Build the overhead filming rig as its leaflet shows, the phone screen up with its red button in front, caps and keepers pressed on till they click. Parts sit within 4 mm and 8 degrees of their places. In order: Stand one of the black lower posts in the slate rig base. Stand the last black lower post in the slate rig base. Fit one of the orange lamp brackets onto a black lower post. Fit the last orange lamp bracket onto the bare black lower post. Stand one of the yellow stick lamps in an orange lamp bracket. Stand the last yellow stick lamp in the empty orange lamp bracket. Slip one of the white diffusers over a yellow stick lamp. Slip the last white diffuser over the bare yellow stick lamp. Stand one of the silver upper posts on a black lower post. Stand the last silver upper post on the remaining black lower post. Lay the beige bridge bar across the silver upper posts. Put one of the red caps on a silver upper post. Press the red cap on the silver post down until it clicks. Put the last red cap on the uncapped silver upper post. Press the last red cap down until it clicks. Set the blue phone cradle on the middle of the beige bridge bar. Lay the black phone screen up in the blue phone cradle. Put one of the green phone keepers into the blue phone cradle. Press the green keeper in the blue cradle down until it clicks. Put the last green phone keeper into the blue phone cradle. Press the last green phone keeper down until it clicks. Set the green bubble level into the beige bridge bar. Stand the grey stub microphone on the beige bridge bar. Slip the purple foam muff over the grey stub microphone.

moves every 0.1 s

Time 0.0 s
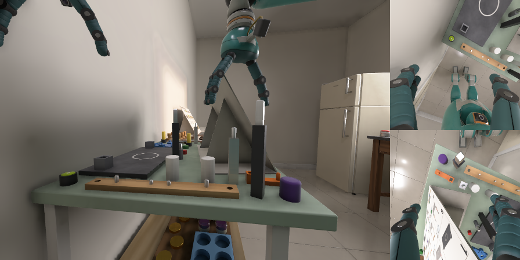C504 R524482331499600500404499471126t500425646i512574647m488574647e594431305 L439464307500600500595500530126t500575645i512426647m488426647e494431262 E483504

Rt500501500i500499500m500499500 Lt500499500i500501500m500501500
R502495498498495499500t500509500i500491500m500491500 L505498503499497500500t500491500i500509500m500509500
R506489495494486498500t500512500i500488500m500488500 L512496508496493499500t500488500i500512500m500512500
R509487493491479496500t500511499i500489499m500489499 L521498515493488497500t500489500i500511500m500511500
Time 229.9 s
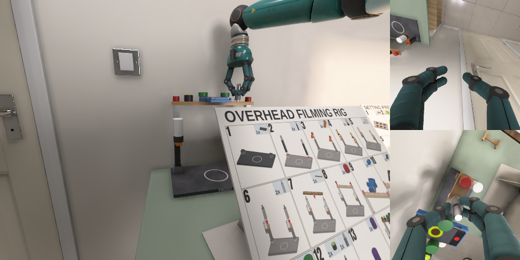C510 R537484383500600502567501426012t500486645i512515646m488514646e585442326 L414430307485590540407500464028t500523645i512478647m488478647e465425244 E454511

R500505500
R500503500
Rt500508497
Rt500509497i500490497m500495498
Rt500511496i500489496m500494497
Rt500508497i500492497m500495498
Rt500503499i500497499m500499500
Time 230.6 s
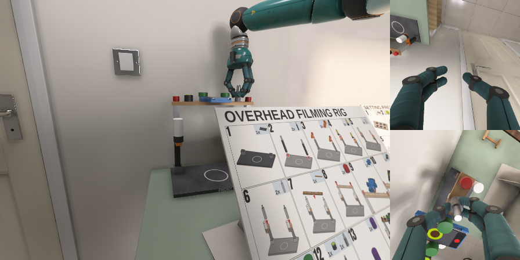C510 R537485383500600502567501426012t500485645i512516646m488514646e585442326 L414430307485590540407500464028t500523645i512478647m488478647e465425244 E454511

R500500500t500499500i500501500m500501500
Rt500498500i500502500m500502500
Rt500497500i500503500m500504500
Rt500496500i500504500m500505500
Rt500487500i500513500m500513501
Rt500487500m500512501
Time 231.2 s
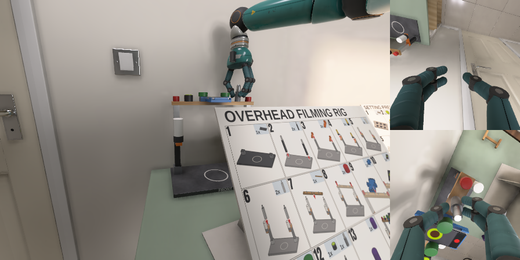C510 R537485382500600502567501426025t500479645i512522647m488520646e585442326 L414430307485590540407500464028t500523645i512478647m488478647e465425244 E454511

Ri500508500m500509501
Rm500505500
hold
hold
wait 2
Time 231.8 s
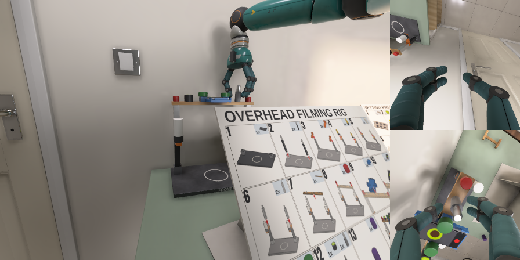C510 R537485382500600502567501426043t500469645i512530647m488530646e585442326 L414430307485590540407500464028t500523645i512478647m488478647e465425244 E454511

hold
R500499501
R500496501
R500486500
R499477499
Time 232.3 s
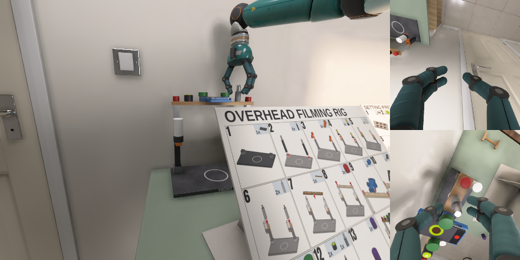C510 R537481383499600502567502426043t500469645i512530647m488530646e584442326 L414430307485590540407500464028t500523645i512478647m488478647e465425244 E454511

R498473498500500501500
R494475495501500502500
R482488482504500502500
R469501468506500500500
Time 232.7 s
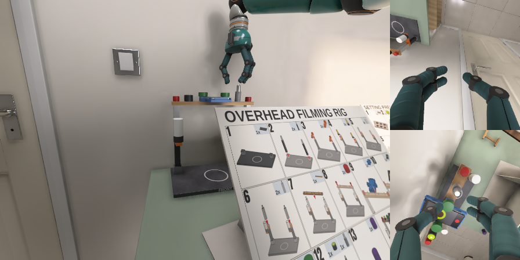C510 R532473377497600505567506426043t500469645i512530647m488530646e584440326 L414430307485590540407500464028t500523645i512478647m488478647e465425244 E454511

R462510459505500496500
R459515456503501492500e486495505
R458519454501501489500
R458519454501500489500
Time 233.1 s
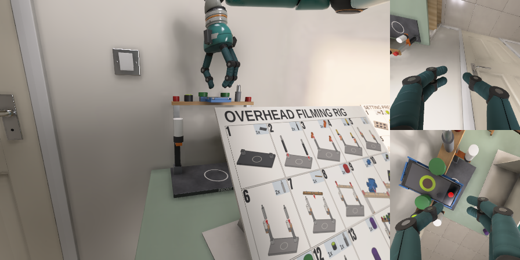C510 R515480358511599510567501425043t500469645i512530647m488530646e579439328 L414430307485590540407500464028t500523645i512478647m488478647e465425244 E454511

R460521454501500489500
R462522455501500490500e459495510
R464524454500499492500
R465525454500499495500
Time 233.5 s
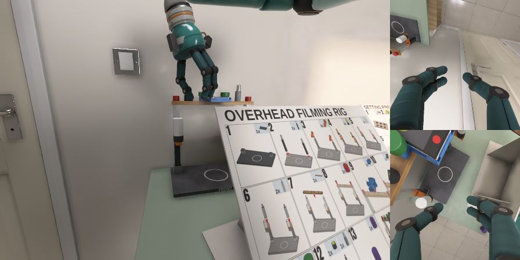C510 R499489338524596512567493426043t500469645i512530647m488530646e561437332 L414430307485590540407500464028t500523645i512478647m488478647e465425244 E454511

R468527454500500497500
R471529453
R476532451e463504501
R481534451500500500500
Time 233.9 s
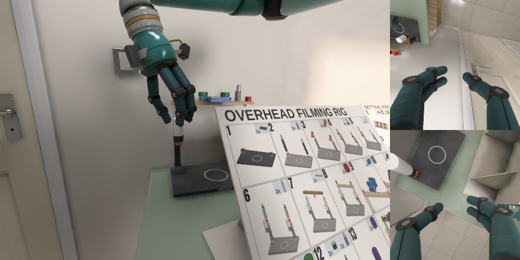C510 R487503318526596513567492426043t500469645i512530647m488530646e544439334 L414430307485590540407500464028t500523645i512478647m488478647e465425244 E454511

R487535451
R492536450500500500500
R497537450500500499500
R501538450501500498500
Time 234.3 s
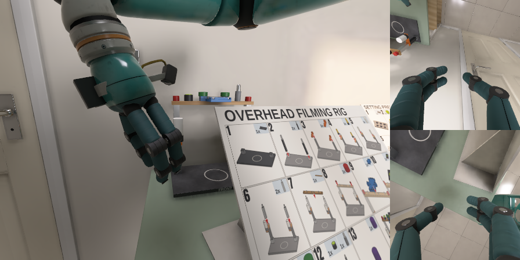C510 R484519296528595514566492426043t500469645i512530647m488530646e527444333 L414430307484590540407500464028t500523645i512478647m488478647e465425244 E454511

R503538451501500498500e457518489
R505538454501500499500e458519486
R506536458501500500500
R507533464501500500500
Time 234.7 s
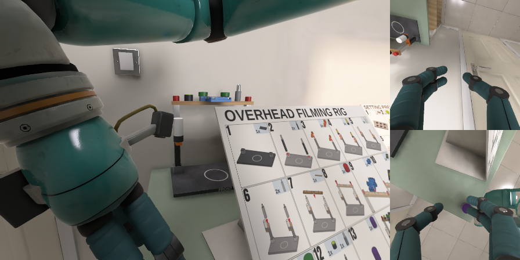C510 R486535277530594517566492426043t500469645i512530647m488530646e508453327 L414430307485590540407500464028t500523645i512478647m488478647e465425244 E454511

R506529471502500501500
R505526478502500502500
R503523485502500502500
R501518492501500502500
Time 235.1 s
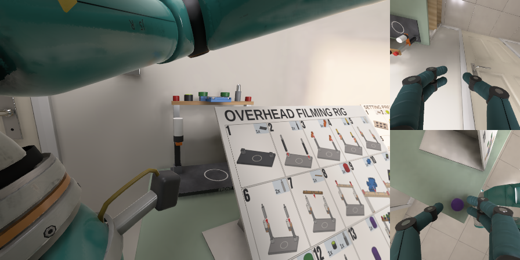C510 R488546269528594520567496425043t500469645i512530647m488530646e498462321 L414430307485590540407500464028t500523645i512478647m488478647e465425244 E454511

R501511497
R500503499500500501500
R500500500
hold
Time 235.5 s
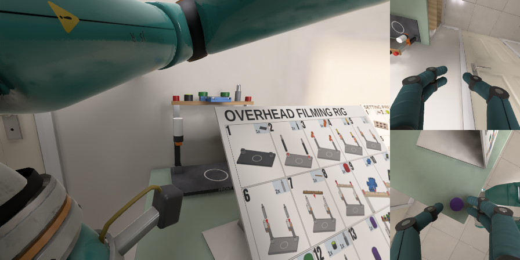C510 R488547268527594520566497425043t500469645i512530647m488530646e497464320 L414430307485590540407500464028t500523645i512478647m488478647e465425244 E454511

R500502500
R501510499500499500500
R501518498
R500520498
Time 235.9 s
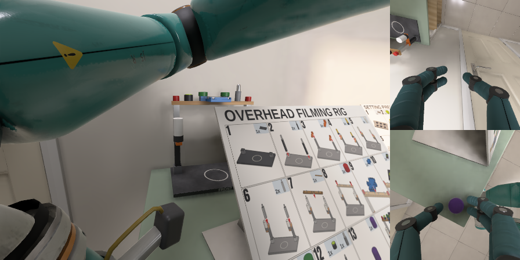C510 R488553268527594521567497426043t500469645i512530647m488530646e496467320 L414430307485590540407500464028t500523645i512478647m488478647e465425244 E454511

R500517499501500500500
R500510500
R500503500
hold
hold
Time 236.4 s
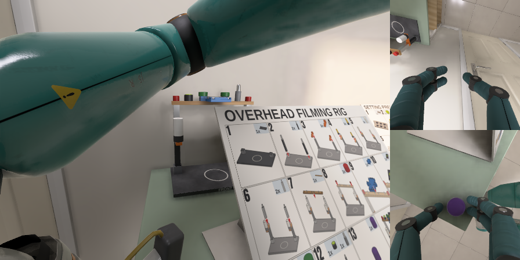C510 R488556268527594522567498426043t500469645i512530647m488530646e495470319 L414430307485590540407500464028t500523645i512478647m488478647e465425244 E454511

Rt500504500i500496500m500496500
Rt500511500i500489500m500489500
Rt500503500i500497500m500498500
Rt500501500i500498500m500498500
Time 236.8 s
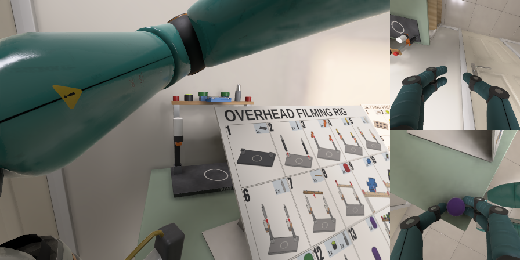C510 R488556268527594522567498426031t500475645i512524647m488524646e495470319 L414430307485590540407500464028t500523645i512478647m488478647e465425244 E454511

Rt500504500i500495500m500495500
Rt500504500i500495500m500495500
Rt500504500m500495500
Rt500503499i500498499m500498499
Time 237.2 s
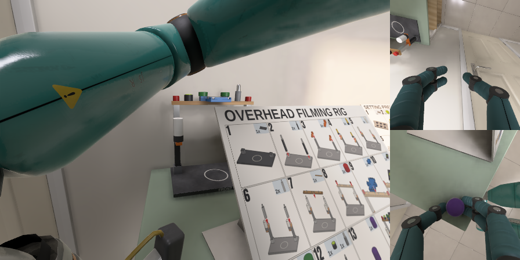C510 R488556268527594522567498426025t500478645i512520647m488521647e495470319 L414430307485590540407500464028t500523645i512478647m488478647e465425244 E454511

Rt500508497i500494498m500495498
Rt500512496i500491497m500491497
R500498501
R500488502t500511496i500491497m500491497
